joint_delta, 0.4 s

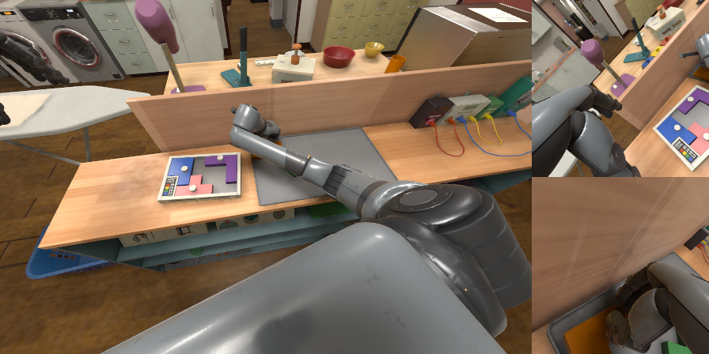R joints 32 28 -36 85 4 -105 113, 622 -267 50, 12 2 -99, 19 -98 0, 27, tips 17 24 123, 25 68 125, 6 68 125, -13 40 66. L joints 53 65 -11 115 82 -96 20, 552 222 424, 1 0 -100, -86 51 -1, 96, tips 17 13 122, 29 -106 123, 6 -107 125, -18 -107 121. Torso joints 678. Camera 115 -30 601, 50 -23 -83, -42 -91 0

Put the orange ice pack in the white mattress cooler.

R497497496489497512505487t500505500i500492500m500492500r500500500
